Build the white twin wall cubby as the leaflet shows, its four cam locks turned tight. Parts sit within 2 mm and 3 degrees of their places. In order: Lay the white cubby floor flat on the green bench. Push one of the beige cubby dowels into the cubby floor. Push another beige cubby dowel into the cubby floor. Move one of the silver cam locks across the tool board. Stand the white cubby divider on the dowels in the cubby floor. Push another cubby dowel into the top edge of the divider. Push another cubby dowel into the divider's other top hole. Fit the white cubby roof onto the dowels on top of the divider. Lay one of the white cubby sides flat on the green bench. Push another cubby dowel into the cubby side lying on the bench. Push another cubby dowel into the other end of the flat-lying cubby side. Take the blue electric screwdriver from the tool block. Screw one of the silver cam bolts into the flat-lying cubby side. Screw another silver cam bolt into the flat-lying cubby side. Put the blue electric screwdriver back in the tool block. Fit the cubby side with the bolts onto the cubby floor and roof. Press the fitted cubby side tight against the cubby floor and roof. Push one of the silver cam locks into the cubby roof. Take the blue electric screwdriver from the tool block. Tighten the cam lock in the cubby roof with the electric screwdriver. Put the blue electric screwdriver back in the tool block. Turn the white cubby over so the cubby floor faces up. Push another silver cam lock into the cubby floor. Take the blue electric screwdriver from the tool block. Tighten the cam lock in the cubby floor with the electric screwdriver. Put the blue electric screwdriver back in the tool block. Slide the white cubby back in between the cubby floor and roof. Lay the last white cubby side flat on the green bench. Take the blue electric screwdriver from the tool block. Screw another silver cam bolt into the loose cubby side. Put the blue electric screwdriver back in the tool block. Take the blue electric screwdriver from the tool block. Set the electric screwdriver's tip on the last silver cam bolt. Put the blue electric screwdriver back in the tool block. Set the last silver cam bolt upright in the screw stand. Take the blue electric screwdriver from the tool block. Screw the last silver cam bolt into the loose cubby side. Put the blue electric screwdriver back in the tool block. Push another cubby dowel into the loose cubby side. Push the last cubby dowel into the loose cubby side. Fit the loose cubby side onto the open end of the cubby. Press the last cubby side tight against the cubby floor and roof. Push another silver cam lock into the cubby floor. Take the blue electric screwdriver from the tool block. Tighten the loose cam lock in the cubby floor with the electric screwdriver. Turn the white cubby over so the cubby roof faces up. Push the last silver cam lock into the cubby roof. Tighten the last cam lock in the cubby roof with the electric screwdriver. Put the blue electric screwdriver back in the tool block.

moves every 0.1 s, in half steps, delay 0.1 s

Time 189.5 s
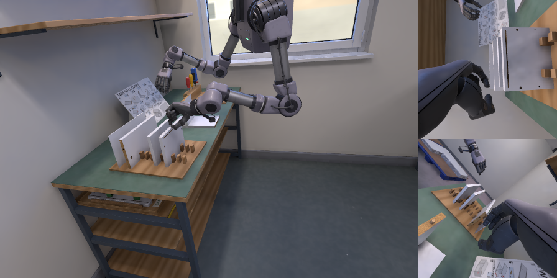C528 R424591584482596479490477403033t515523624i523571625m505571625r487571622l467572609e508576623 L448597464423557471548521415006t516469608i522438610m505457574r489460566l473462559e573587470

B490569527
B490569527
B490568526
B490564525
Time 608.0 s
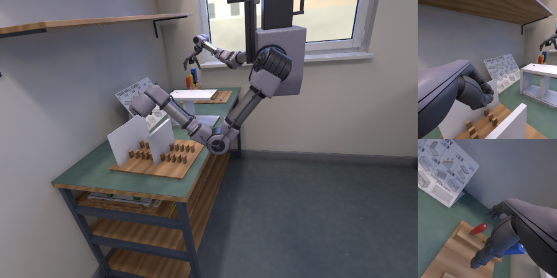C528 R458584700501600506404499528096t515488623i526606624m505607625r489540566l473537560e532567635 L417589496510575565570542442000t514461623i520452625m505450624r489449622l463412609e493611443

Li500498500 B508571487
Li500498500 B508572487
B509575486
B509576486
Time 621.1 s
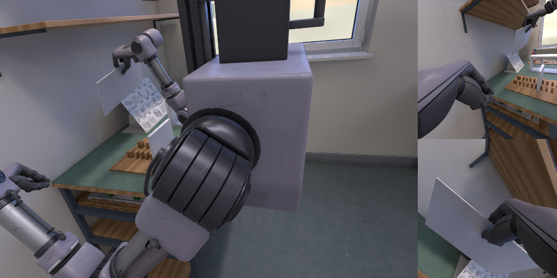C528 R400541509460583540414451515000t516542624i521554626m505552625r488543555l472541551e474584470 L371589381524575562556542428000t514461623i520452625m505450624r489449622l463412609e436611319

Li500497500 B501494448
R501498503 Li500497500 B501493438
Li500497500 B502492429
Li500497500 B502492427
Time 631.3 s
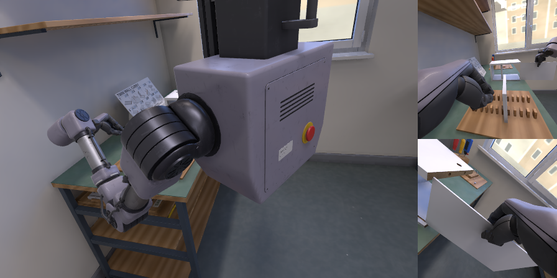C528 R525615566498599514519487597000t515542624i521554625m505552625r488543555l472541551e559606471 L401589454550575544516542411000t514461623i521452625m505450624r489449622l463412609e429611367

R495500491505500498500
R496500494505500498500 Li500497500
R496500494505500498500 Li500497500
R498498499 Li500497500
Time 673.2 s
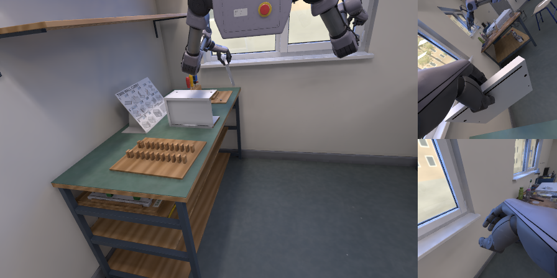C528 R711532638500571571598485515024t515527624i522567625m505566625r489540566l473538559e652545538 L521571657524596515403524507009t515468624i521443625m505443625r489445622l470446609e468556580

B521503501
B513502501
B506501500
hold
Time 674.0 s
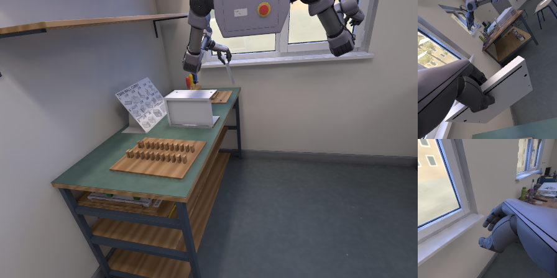C528 R712532644500571571598485515024t515527624i522567625m505566625r489540566l473538559e653545544 L522571663524596515403524507009t515468624i521443625m505443625r489445622l470446609e469556586

L494506500492488499500
L488516502481474499500
L485520500477468499500
L485520500478468500500
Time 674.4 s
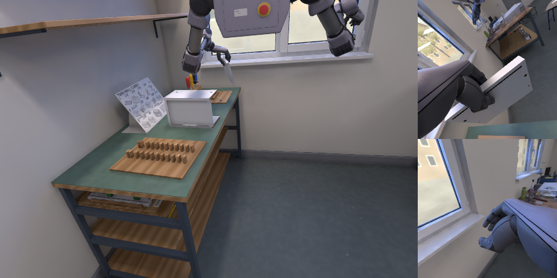C528 R712533644500571571598485515024t515527624i522567625m505566625r489540566l473538559e653545544 L520574663523597508404524489009t515468624i521443625m505443625r489445622l470446609e467556584

L485520500478470500500
L485518500478470500500
L485518500478470500500t504464483i498525487
L485520500478470500500
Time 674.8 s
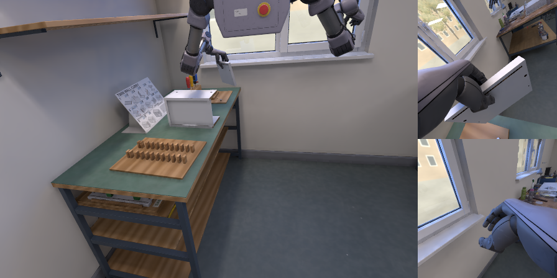C528 R712532644500571571598485515024t515527624i522567625m505566625r489540566l473538559e653545544 L517579662523597497409520464009t515468624i521443625m505443625r489445622l470446609e465557581

L484520502479468498500
L484520502478468500500
L485520500478468500500
L485520500478470500500
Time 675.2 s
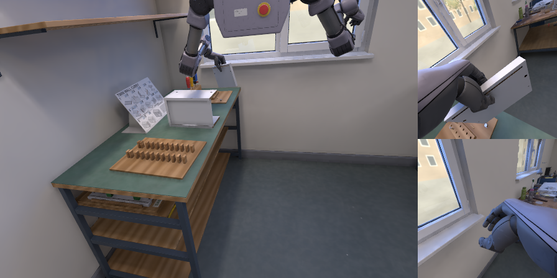C528 R712532644500571571598485515024t515527624i522567625m505566625r489540566l473538559e653545544 L513584662526596487420513441009t515468624i521443625m505443625r489445622l470446609e464558579

L485520500478470500500
L485520500478470500500
L485520500477468499500
L485520500479470498500
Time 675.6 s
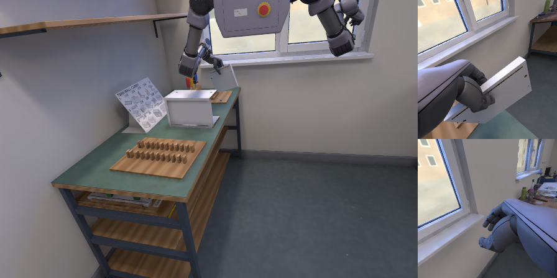C528 R712532644500571571598485515024t515527624i522567625m505566625r489540566l473538559e653545544 L510588661531592477436502423009t515468624i521443625m505443625r489445622l470446609e463559577

L482522501479470498500
L483522499478468500500
L483520499478468500500
L485520500478470500500
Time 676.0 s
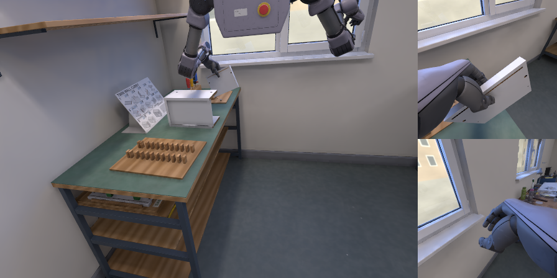C528 R712532644500571571598485515024t515527624i522567625m505566625r489540566l473538559e653545544 L507593661538588471456489411009t514468624i521443625m505444625r489445622l470446609e463559574

L483520499477470499500
L483522499477468499500
L483522499478470500500
L483522499478470500500
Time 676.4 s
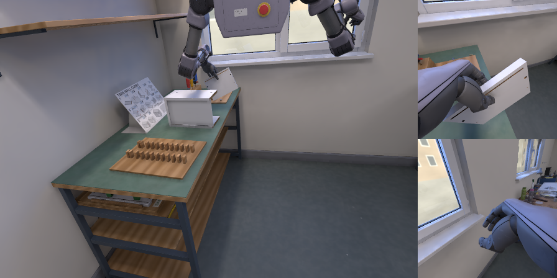C528 R712533644500571571598485515024t515527624i522567625m505566625r489540566l473538559e653545544 L504598661546582466477474406009t514468624i521443625m505444625r489445622l470446609e463559574

L483520499477470499500
L483520499477470499500
L483520499478468500500
L486520498478468500500
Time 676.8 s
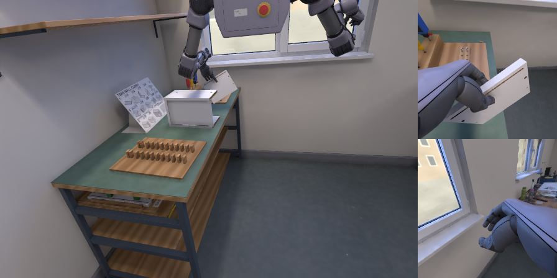C528 R712532644500571571598485515024t515527624i522567625m505566625r489540566l473538559e653545544 L501603660554576464498458409009t514468624i521443625m505444625r489445622l470446609e463560573

L484522498478470500500
L483522499477470499500
L483520499477470499500m500507497r500506497
L484520498478470500500
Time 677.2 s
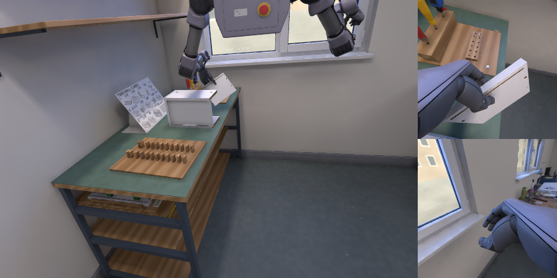C528 R712532644500571571598485515024t515527624i522567625m505566625r489540566l473538559e653545544 L497607660563569465518444419010t514468624i521443625m505444625r489445622l470446609e463560574

L484522498478468500500
L484522498479470498500
L484520498477470497500
L482520497477470499500
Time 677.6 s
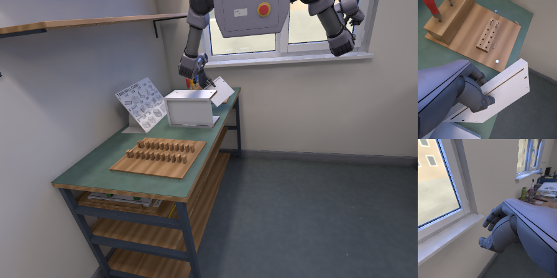C528 R712532644500571571598485515024t515527624i522567625m505566625r489540566l473538559e653545544 L494612659571563470534432435010t514468624i521443625m505443625r489445621l470446609e463560574

L482520497478470500500
L484522498478470500500
L484522498477468499500r500505498
L486520498477470499500
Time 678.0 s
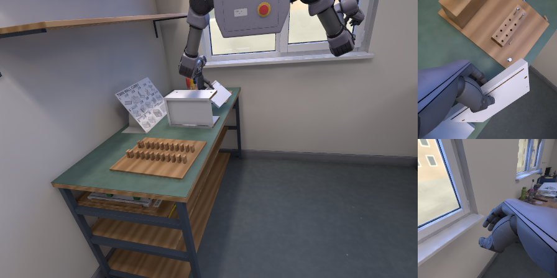C528 R712532644500571571598485515024t515527624i522567625m505566625r489540566l473538559e653545544 L491617659578559477546422457010t514468624i521443625m505443625r489445621l470446609e464559576

L486518497479472498500
L486516497483476499500
L490510498487484499500
L494506500492490499500
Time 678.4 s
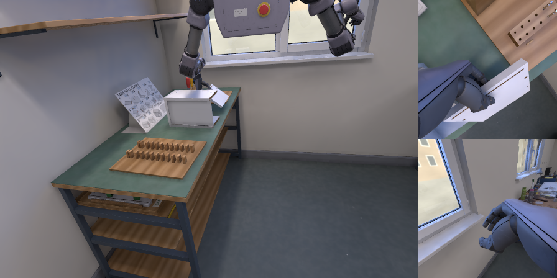C528 R712533644500571571598485515024t515527624i522567625m505566625r489540566l473538559e653545544 L489621658582556484551418476010t514468624i521443625m505443625r489445621l470446609e464559577

hold
hold
hold
hold
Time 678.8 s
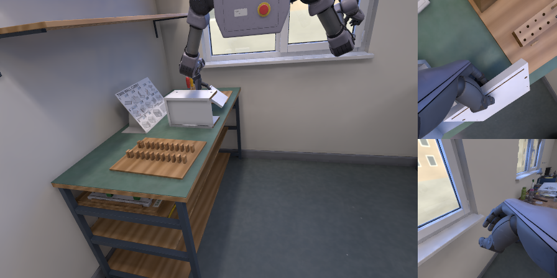C528 R712532644500571571598485515024t515527624i522567625m505566625r489540566l473538559e653545544 L488621658582555485552417478010t514468624i521443625m505443625r489445621l470446609e464559577

hold
L500514500499498497500
L497530501500496496500
L498538499500496496500
L497538501500496496500
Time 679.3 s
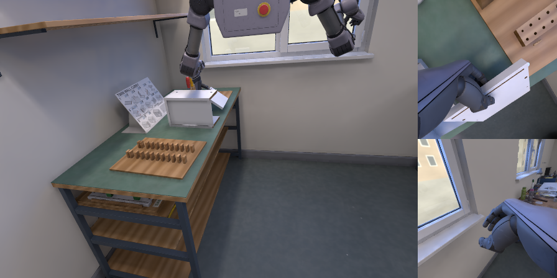C528 R712532644500571571598485515024t515527624i522567625m505566625r489540566l473538559e653545544 L488626658583554486551416480010t514468624i521443625m505443625r489445621l470446609e466559578

L499538502498496495500
L499536502499496497500t504472489i498519491m500506497r500504498
L497524501499498502500t501490497i499507497m500502499r500501499
L496512500499500508500t500501500i500499500m500499500r500499500
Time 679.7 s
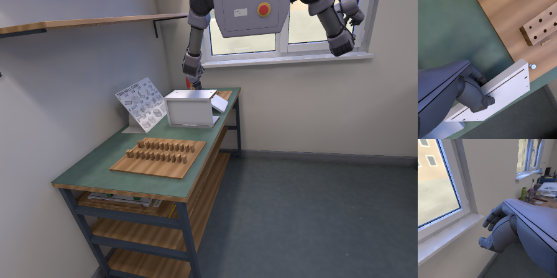C528 R712532644500571571598485515024t515527624i522567625m505566625r489540566l473538559e653545545 L488634658584552488550415481010t514469624i521443625m505443625r488445621l470446609e469559581

L495506502500500511500l500499500
L495508502500500511500i500499500m500499500r500499500l500498500
L496508500500500511500t500500499m500499500r500499500
L497506503500500511500t500502500i500498500m500497500r500497500l499497500
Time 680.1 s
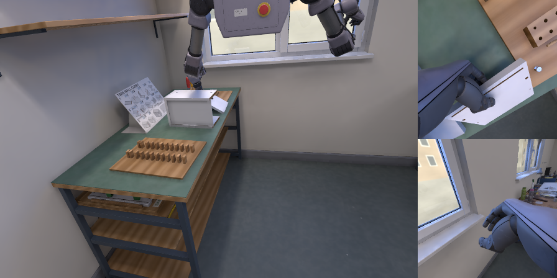C528 R712533644500571571598485515024t515527624i522567625m505566625r489540566l473538559e653545544 L487635659580559487556419481014t514471624i522441625m505441625r488442622l470443609e471559581

L497508501500500511500t500506500i501493500m500492500r499494499l498491500
L497508501500500511500t501508500i501488500m500490500r499490499l497486500
L497508501501500513500t501508500i501485499m500489500r499490500l497486500
L497506501501500513500t501508500i501486499m500489500r499486500l497484499
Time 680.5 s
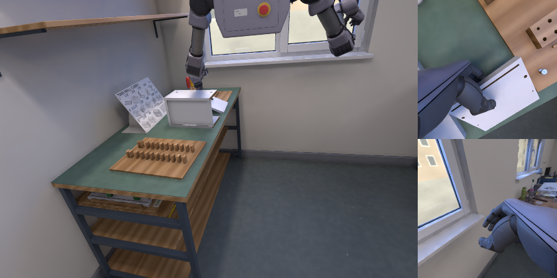C528 R712533644500571571598485515024t515527624i522567625m505566625r489540566l473538559e653545544 L486637659575565488563424481032t515478624i523429625m505431625r487432621l467429609e474560581

L500508500501500513500t500509500i501490500m500489500r499488500l497487499
L500508500500500515500t500511500i501492501m500489500r499484499l496483498
L500508500500500515500t500511500i501492501m500489500r499488500l497485498
L502508501500500515500i501493500r499493500l499493499
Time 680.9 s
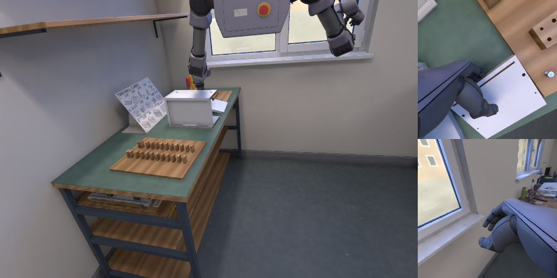C528 R712532644500571571598485515024t515527624i522567625m505566625r489540566l473538559e653545544 L486640659568573488570431481057t515489624i524416626m505418625r486415621l463409607e477561581

L502510501500500515500i500495500l500502501
L504510500500500515500l501507502
L503508499502500516500l501505502
L504508500502500516500i500502500
